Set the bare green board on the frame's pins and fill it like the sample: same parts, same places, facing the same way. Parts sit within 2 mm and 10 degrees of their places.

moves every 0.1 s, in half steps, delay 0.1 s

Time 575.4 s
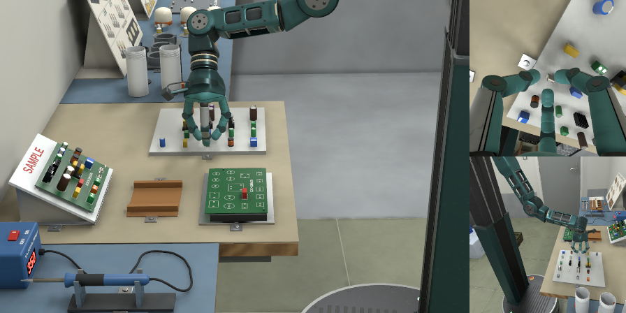C525 R476679657500600500502500600024t500479653i517510652m483510652e537599664

hold
hold
hold
Ri497498501m503498501
hold
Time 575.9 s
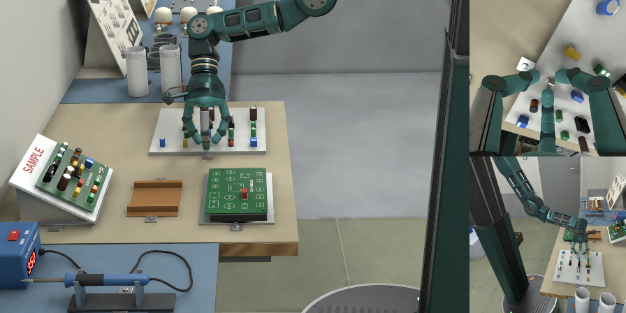C525 R476681657500600500502500600024t500479653i517510652m482510652e537599664

hold
Ri497498500m503498500
Ri497498500m503498500
Ri497498500m503498500
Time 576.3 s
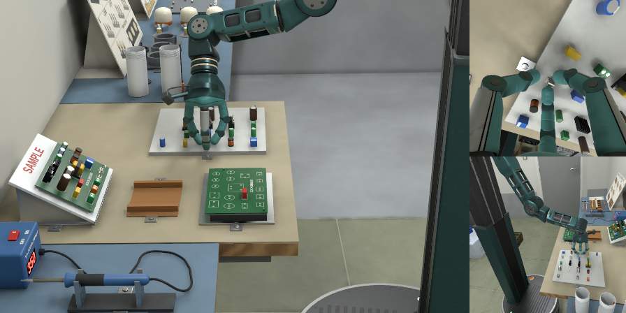C525 R476681657500600500502500600019t500479653i514508653m486508653e537599664

Ri497498500m503498500
Ri496498500m503498500
Ri496498499m504498499
Ri496498499m504498499
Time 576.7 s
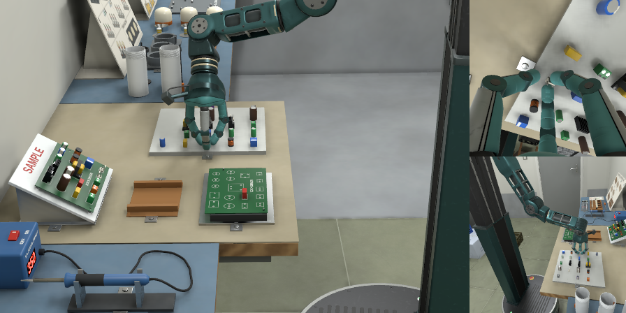C525 R476681657500600500502500600013t500479653i510506654m489506654e537599664

Ri494497498m505497499
Ri494496497
R500496500i493496496m506497497
R500484500m507496496
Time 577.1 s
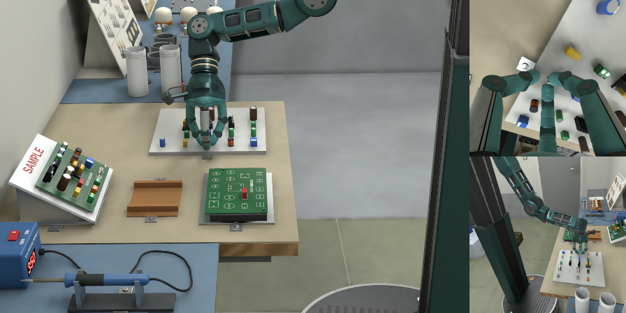C525 R476680657500600500502500600012t500479652i509505654m490506654e537599664

R500470500i493496496
R502462496500492500500
R506464492500482500500
R513476481500458502500
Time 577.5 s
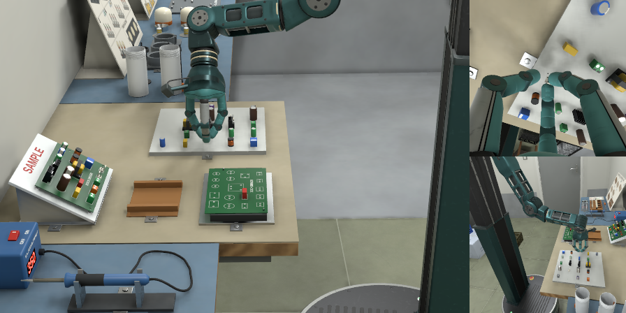C525 R476674656500600500498500600011t500479652i509505653m491505654e539600664

R522488471500436504500
R528496462503420514500
R532500460503412526500
R534500460506410536500
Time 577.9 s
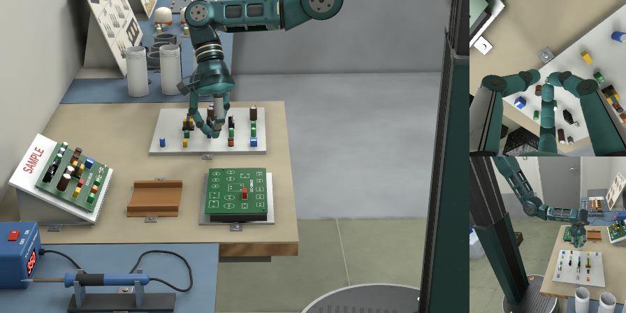C525 R481672650492600500451496587011t500479652i509505653m491505654e543602660

R536500458510408538500
R536500456514406533500
R534500456517404525500
R532502454523402519500
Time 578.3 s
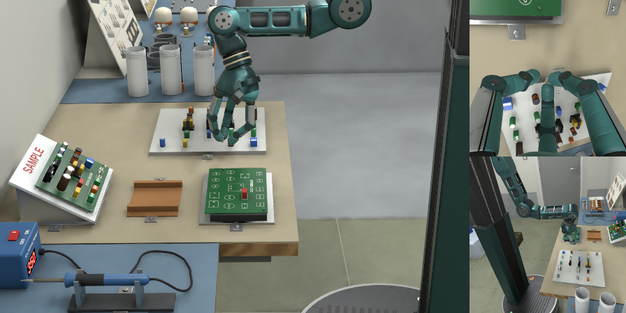C525 R488671641469595494411473536011t500479652i509505653m491505654e556605657

R532502454525402513500
R534500452527402511500
R534500452529402510500
R534500454528404508500
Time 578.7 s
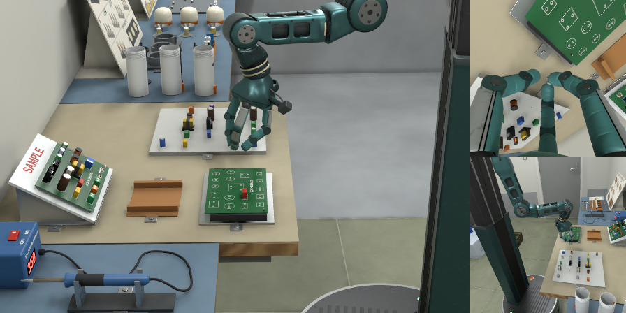C525 R494672630466593487415464462011t500479652i509505653m491505654e561606654

R532500458526410507500
R524500467522426503500
R519500475518444497500
R511500479516458491500
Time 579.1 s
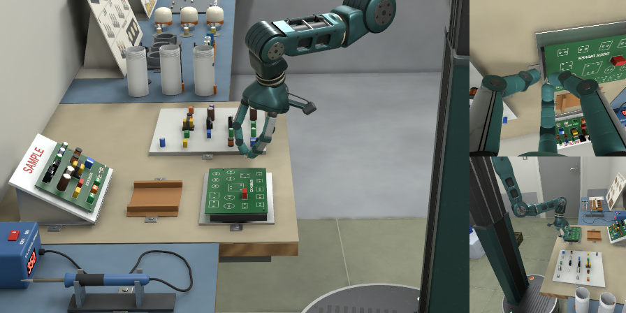C525 R501672622471595486455473415011t500479652i509505653m491505654e563606653

R509500483513466489500
R507500486513472487500
R507502488511474487500
R505506486511476485500
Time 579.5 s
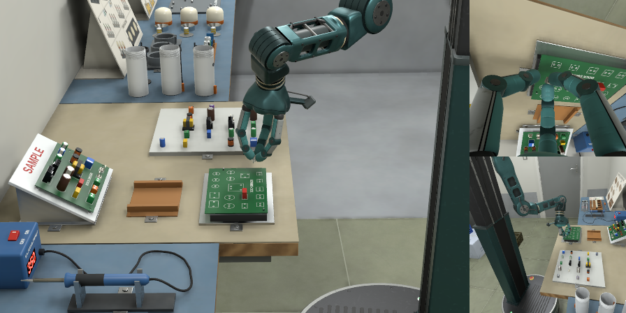C525 R503672619482598490476486404011t500479652i509505653m491505654e559605649

R505510490515478481500
R504512492515484481500
R502514494513490481500
hold
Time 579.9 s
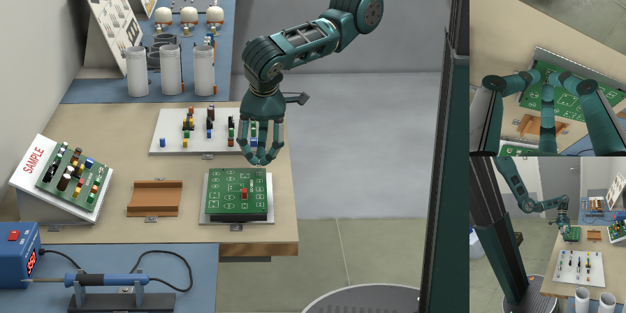C525 R505674617496600498489498401011t500479652i509505653m491505654e552603642

R500502498502498496500
hold
hold
R498502500498500498500
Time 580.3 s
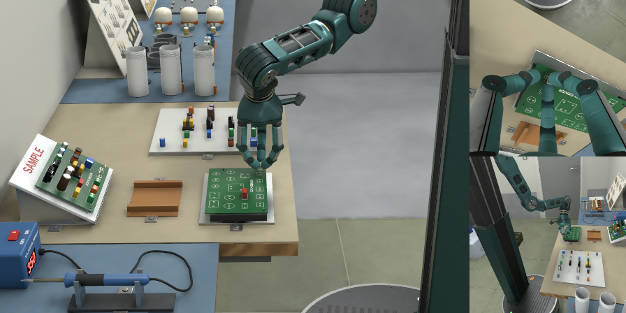C525 R505675617500600500490500400011t500479652i509505653m491505654e551603641

R496506500496500496500
R498508500
R500508500
R500506500
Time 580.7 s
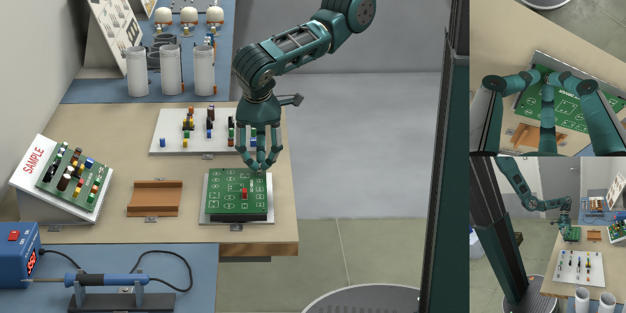C525 R504676617502600498490498400011t500479652i509505653m491505654e551602641

R500504500
hold
hold
hold
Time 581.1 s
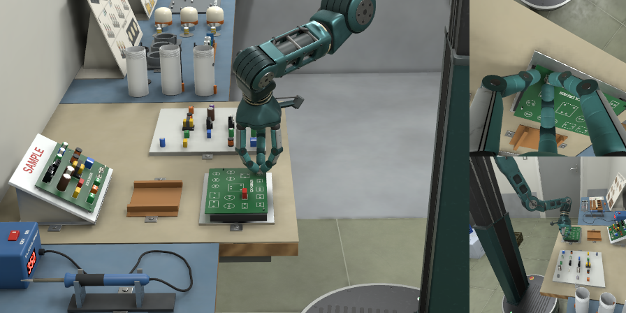C525 R504677617502600498490498400011t500479652i509505653m491505654e550602641

R500502500i496498498m503498498
R500504500i499500500m501500500
R500504500t500499500i501501500m499500500
Rt500498500i502501500m499501500
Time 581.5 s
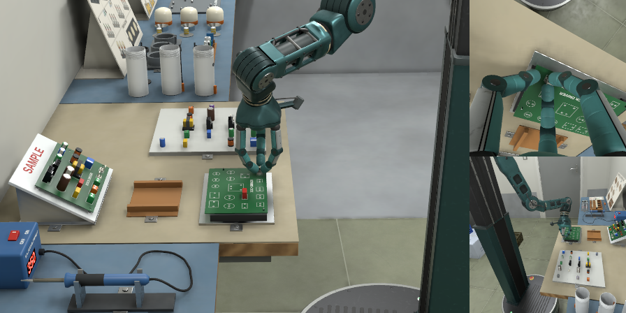C525 R504678617502600498490498400012t500479652i510505654m490506654e550602641

Rt500497500m498501499
Rt500496500i502501500m497501500
Rt500498500i502501500
R502498500t500501500i504502500m496502500
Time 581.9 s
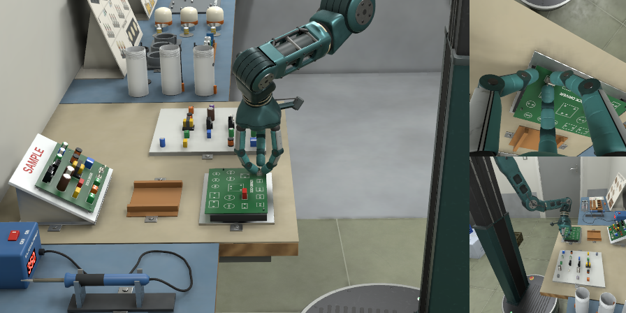C525 R504678617502600498490498400018t500476653i512507654m488507654e550602641

R502490502498500508500t500504500i505503499m495503499
R500480504497502514500t500505500m497502499
R499476516497500514500
R495480528496500508500
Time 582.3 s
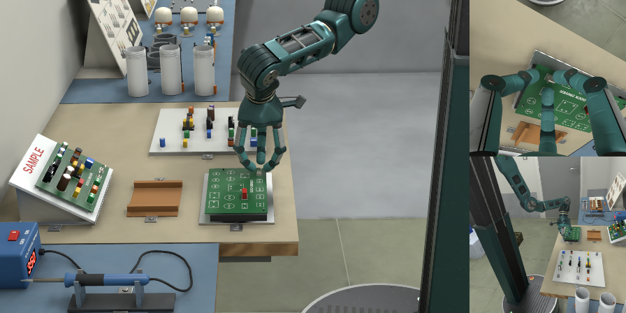C525 R504675617495600497490496401022t500480653i516509653m484510653e555604645

R492488536500500502500
R490494539502498500500
R489498549
R485500563502498498500
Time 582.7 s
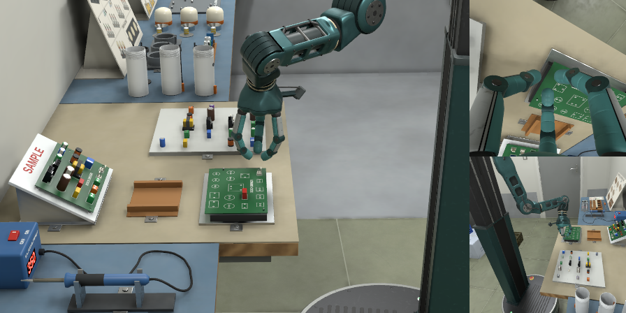C525 R503672625493600496491496400022t500481652i517510653m483510653e558605649

R481502585506498494500
R475502603505496490500
R474502618506496492500
R474502622504496496500
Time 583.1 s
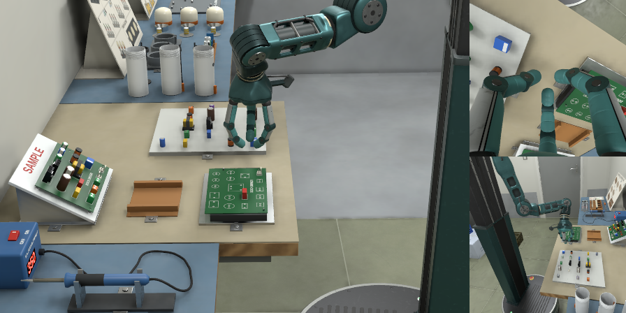C525 R498673645499600499493499400022t500481652i517510653m483510653e558605654

R474502622502496500500
R474502620502496500500
R476502611502496500500
R477504597
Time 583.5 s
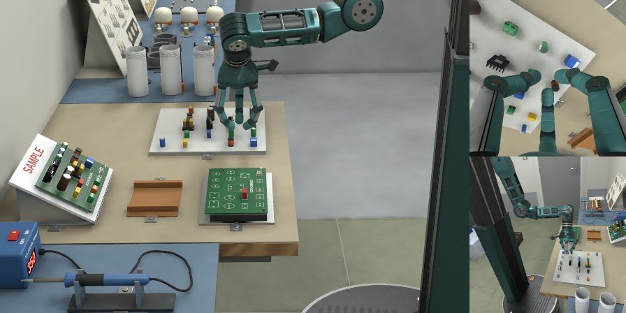C525 R493673670501600499496499400022t500481652i517510653m483510653e556605658

R484508571502498502500
R488510543
R495506518
R498502506
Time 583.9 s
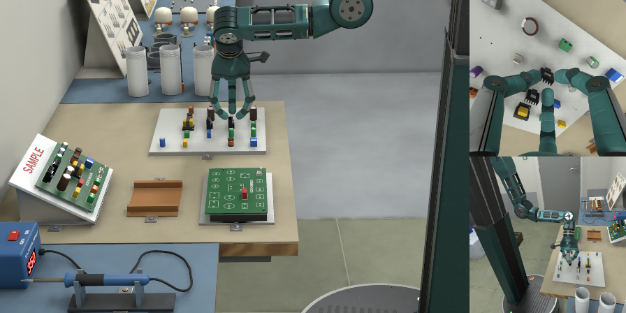C525 R490675684500600500497500400022t500481652i517510653m483510653e554605660

hold
hold
R500512498t500498500i502501500m498501500
R500524498t500496500i504502500m496502500
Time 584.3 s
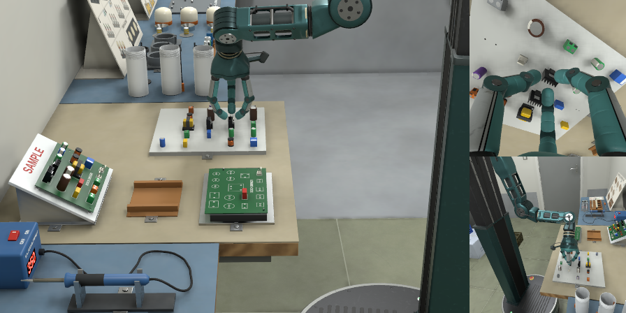C525 R490675684500600500497500400022t500481652i517510653m483510653e554605660

R500528498
R500524500
R498516500
hold
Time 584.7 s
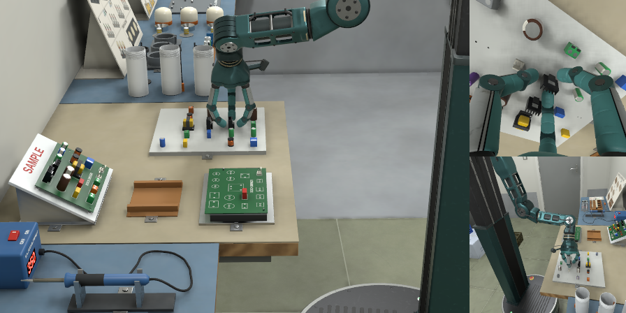C525 R490681684500600500497500400030t500477653i520512653m480512653e552605660

R500500500
hold
Rt500505501i497498501m503498501
hold
Rt500506500
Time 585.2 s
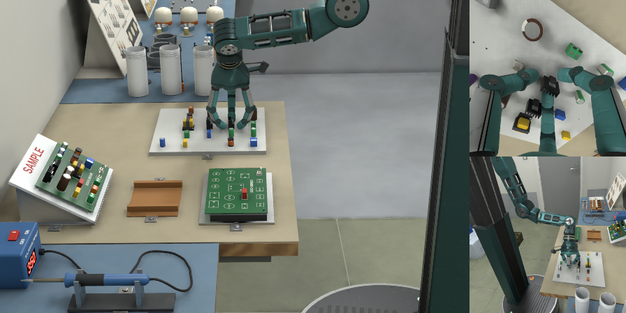C525 R490681684500600500497500400027t500479653i519511653m481511654e552605660

Ri496498500m504498500
Ri496497499m504498499
Ri495497499m504497499
Rm505497499
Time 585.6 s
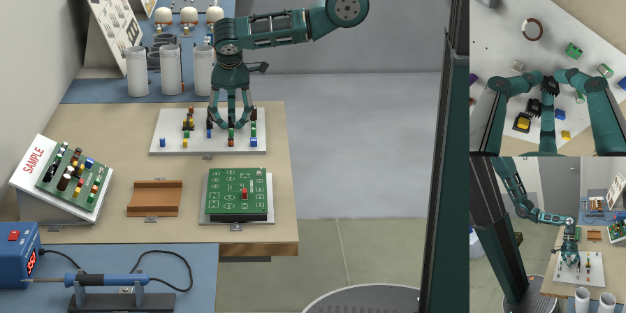C525 R490681684500600500497500400018t500484653i515509653m485509653e552605660

Ri497498499m505497499
Ri495497498m506497497
Ri494497498m506496497
Ri494496497
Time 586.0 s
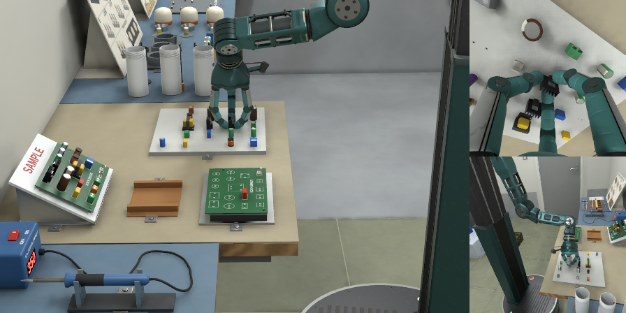C525 R490681684500600500497500400015t500484653i514508653m487508653e552605660

Ri493496497m506496497
hold
R500498500
R500484500
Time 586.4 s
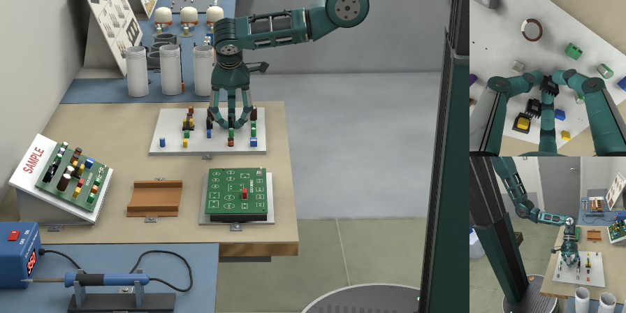C525 R490681684500600500497500400015t500484653i514508653m487508653e552605660

R500468500
R500462494500504500500
R499466486500514500500
R496476466500532500500
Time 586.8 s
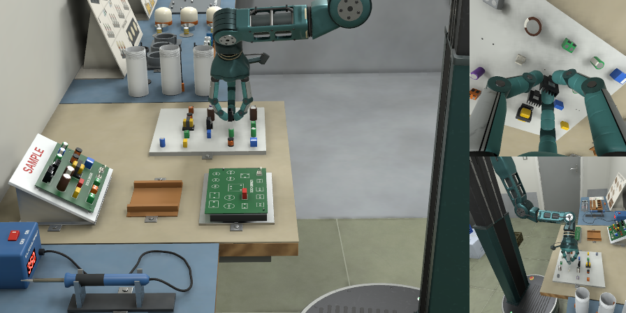C525 R490674682500600500493500400015t500484653i514508653m487508653e553605660

R493486448500548504500
R495496436499560516500
R496500430495568528500
R498500428490572535500
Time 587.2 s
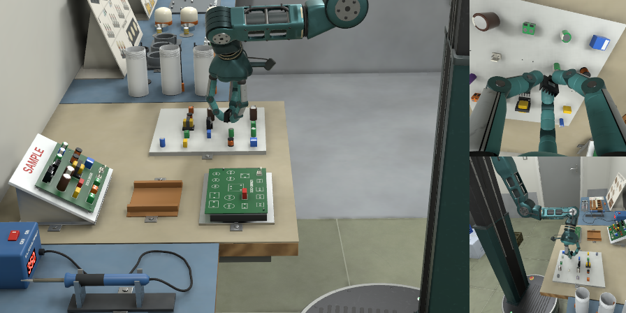C525 R488672670488599501453496412015t500484653i514508653m487508653e552605657

R498500426482572537500
R496500424476574529500
R494502420467576518500
R490500418464574508500
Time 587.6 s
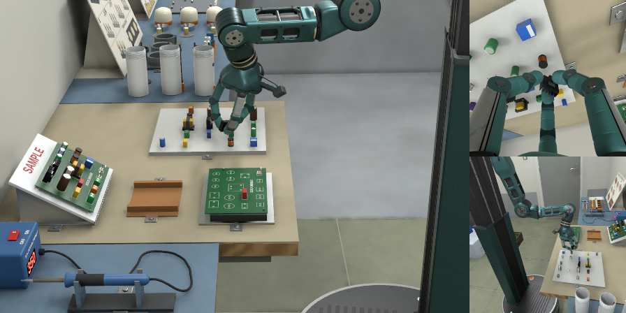C525 R487672653467595499417471452015t500484653i514508653m487508653e556605656

R490500420464574500500
R490500418464574492500
R490500418463574488500
R488498419471576480500
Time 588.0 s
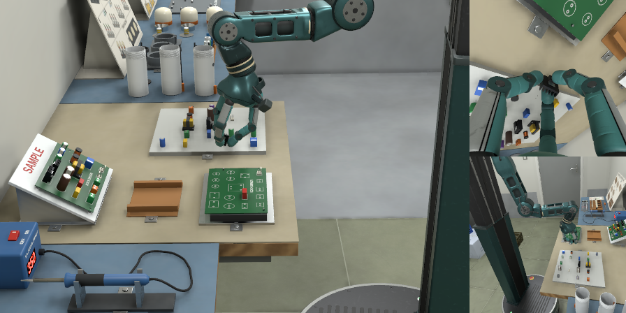C525 R485672636469595493405469510015t500484653i514508653m487508653e551604654

R488498421478576469500
R486498423490574462500
R486500425500570458500
R486498427502570468500
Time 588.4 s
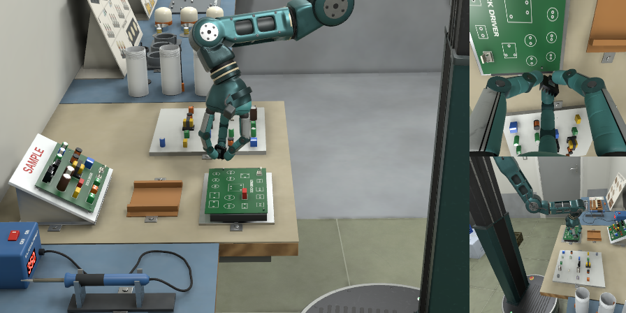C525 R484672619492600498420495560015t500484653i514508653m487508653e537599649

R488498425501574482500
R494500422500578492500
R494500420500580498500
R494502424498576502500
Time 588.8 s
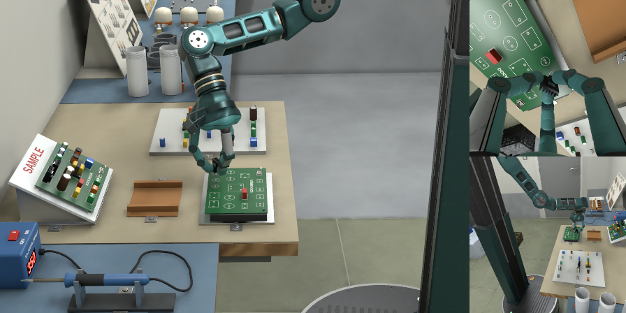C525 R482672602501600501465499594015t500484653i514508653m487508653e534597643

R493506436498566502500
R494514456498544502500
R495518476498526502500
R498514492
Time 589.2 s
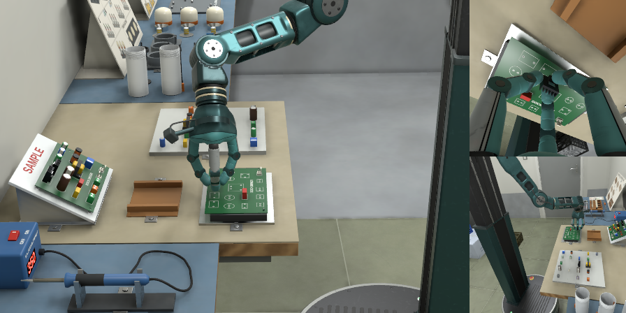C525 R481675592501600500499500600015t500484653i514508653m487508653e536597640

hold
hold
hold
R500504500500502500500
